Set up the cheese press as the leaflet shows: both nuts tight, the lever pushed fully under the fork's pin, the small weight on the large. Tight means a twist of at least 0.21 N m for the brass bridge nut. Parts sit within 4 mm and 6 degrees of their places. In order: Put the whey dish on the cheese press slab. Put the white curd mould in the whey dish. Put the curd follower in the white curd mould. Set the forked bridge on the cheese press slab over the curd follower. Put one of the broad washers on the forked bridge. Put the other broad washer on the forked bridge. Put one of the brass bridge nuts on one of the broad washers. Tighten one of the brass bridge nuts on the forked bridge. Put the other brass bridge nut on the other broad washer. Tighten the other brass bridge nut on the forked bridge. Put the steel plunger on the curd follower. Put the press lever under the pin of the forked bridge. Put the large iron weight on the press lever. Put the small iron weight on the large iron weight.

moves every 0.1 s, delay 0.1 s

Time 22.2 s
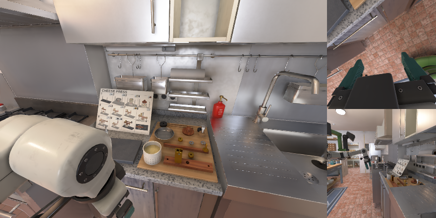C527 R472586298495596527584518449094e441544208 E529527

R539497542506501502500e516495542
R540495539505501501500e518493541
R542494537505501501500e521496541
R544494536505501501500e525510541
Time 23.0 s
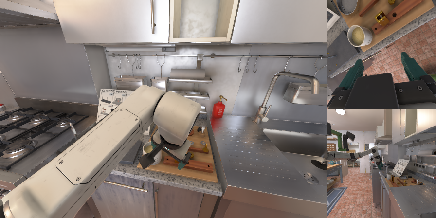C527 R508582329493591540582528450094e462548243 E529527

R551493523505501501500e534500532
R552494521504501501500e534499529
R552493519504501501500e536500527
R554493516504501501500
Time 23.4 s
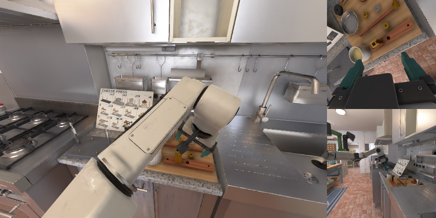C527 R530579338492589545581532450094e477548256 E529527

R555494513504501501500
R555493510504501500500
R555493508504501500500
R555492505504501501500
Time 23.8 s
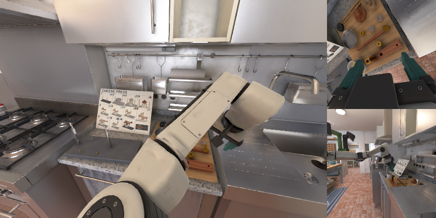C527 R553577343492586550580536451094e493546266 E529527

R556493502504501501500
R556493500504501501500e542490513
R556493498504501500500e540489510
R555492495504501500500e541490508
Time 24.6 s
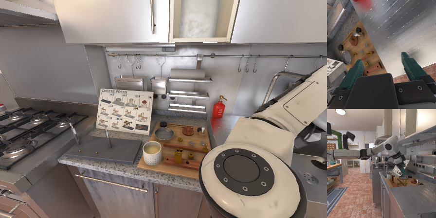C527 R600572340491580559577543453094e530539274 E529527

R553493482503501500500e544493498
R552493480503501500500e545492496
R551493478503501501500e543491491
R549493475503501501500
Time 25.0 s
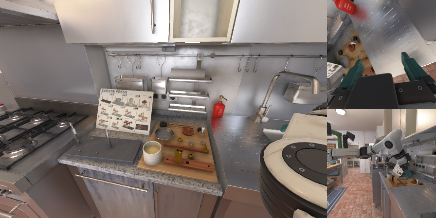C527 R623569332491578562576546454094e549536272 E529527

R547493474503501500500
R539495476503501500500
R528496482
R516497489
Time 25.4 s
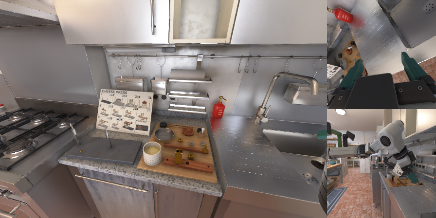C527 R639568322491575565576548455094e563535267 E529527

R507499495
hold
hold
hold
Re502505501
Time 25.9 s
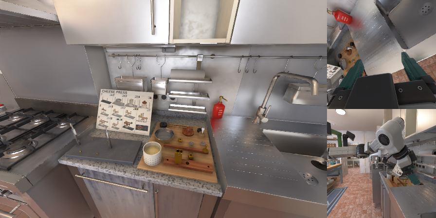C527 R641567321492575565576547455094e565535267 E529527

hold
hold
hold
Re508535495
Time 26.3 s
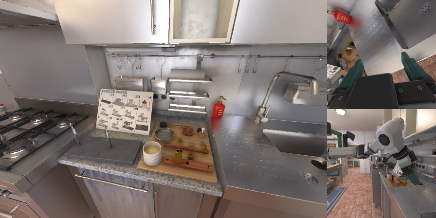C527 R641567321491575565576547455094e565536267 E529527

Re509539494
R500499500
Re510542493
Re528586477
Re529578473
Re524554475
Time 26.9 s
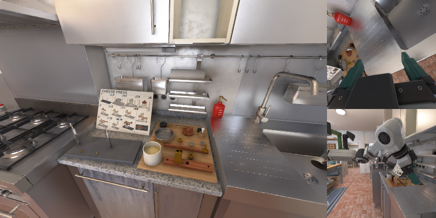C527 R643566320494575566575547453094e572555261 E529527

Re518533480
Re516521483
Re517518482
Re517516481
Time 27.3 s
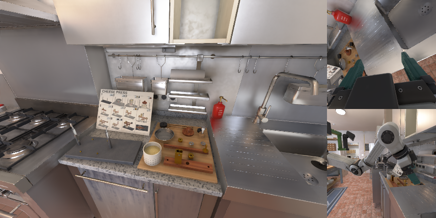C527 R641567321492576565576547455094e580567253 E529527

Re518514480
Re518513479
Re519511478
Re519508478
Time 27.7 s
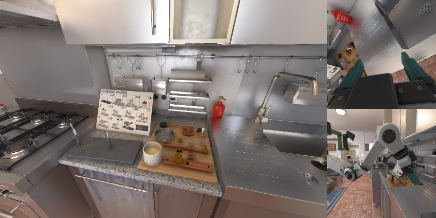C527 R641567321492576565576547455094e587572245 E529527

Re517505480
hold
hold
hold
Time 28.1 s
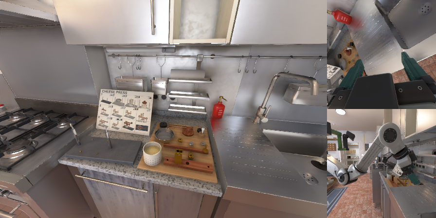C527 R641568321492575565576547455094e592573240 E529527

R498500492499500500500
R495500483496500500500
R493501474494500499500
R491500470493500499500e504510489
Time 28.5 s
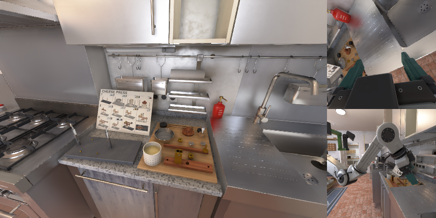C527 R640568317492578563576546453094e592576239 E529527

R491499466492500499500e518509472
R490498462491500499500e533505451
R488499459490500499500e539499440
R486500455489499500500e538491438
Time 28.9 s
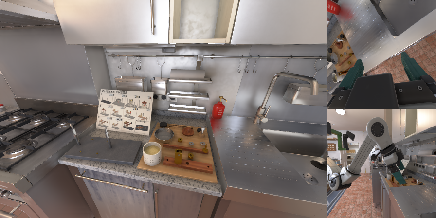C527 R636567302494585553577538448094e603578221 E529527

R484499450488499500500e535483436
R483497446487500499500e532474435
R482496445487500499500e527468438
R482495445486499500500e521466443
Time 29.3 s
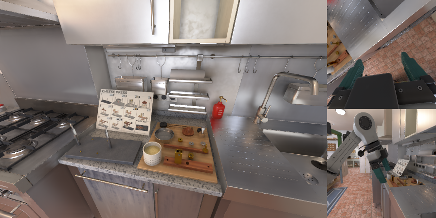C527 R629567281497593538577526442094e616569195 E529527

R481493444486499500500e516462447
R481491445487500499500e511460449
R481490446487500499500e507454448
R481489447487500500500e503444448
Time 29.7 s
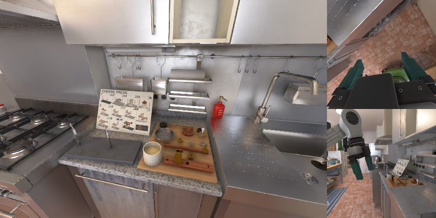C527 R622564258499598520578514439094e621553173 E529527

R481488448487500500500e498439449
R483489455489500500500e493443458
R487492468492500500500e491453471
R493495481495500500500e493469483
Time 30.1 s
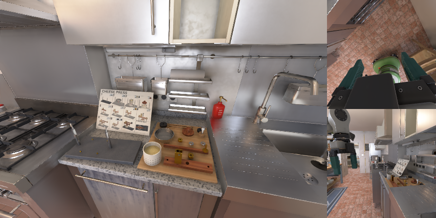C527 R614560239500600504578502438094e619531156 E529527

R497497492e496484493
hold
hold
hold
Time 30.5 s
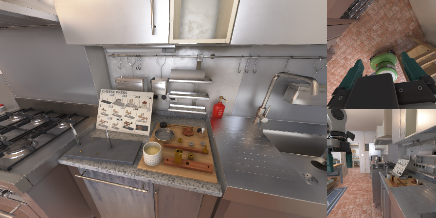C527 R613559235500600500578500438094e618527154 E529527

hold
B502499503
B505498507
B507497510
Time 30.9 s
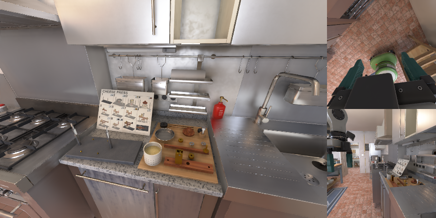C527 R613559236500600500578500438094e618527154 E529527

B507497512
B508496513
B508496512
B507497510
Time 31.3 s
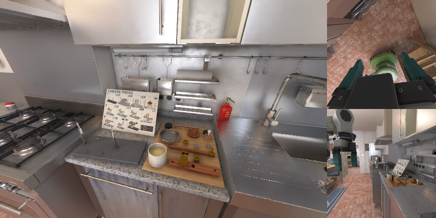C527 R613559236500600500578500438094e618527154 E529527

B504498507
B502499504
hold
hold
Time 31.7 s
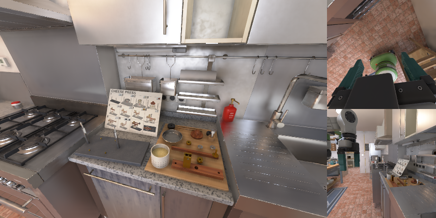C527 R613559236500600500578500438094e618527154 E529527

hold
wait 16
B503502502
B510507505
B519514509
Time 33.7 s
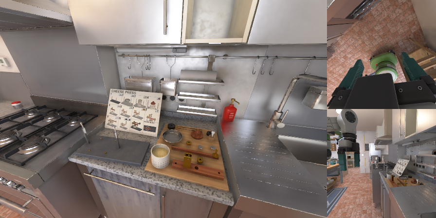C527 R613559236500600501578500438094e618527155 E529527

B526519513
B531522516
B533524517
B532523517
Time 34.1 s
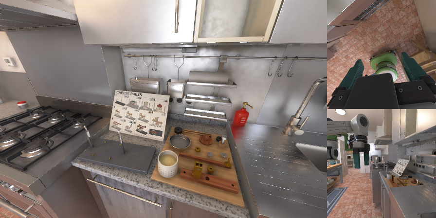C527 R613559236500600501578500438094e617527157 E529527

B528521515
B522516511
B514510507
B507504504
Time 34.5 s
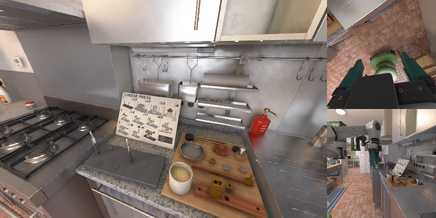C527 R613559235500600500578500438094e618527154 E529527

B505502506
B510504512
B517507520
B523509528
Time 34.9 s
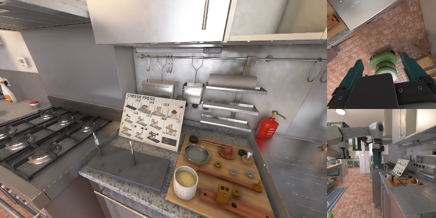C527 R613559236500600501578500438094e618527156 E529527

B528510534
B532512539
B535514543
B537515546
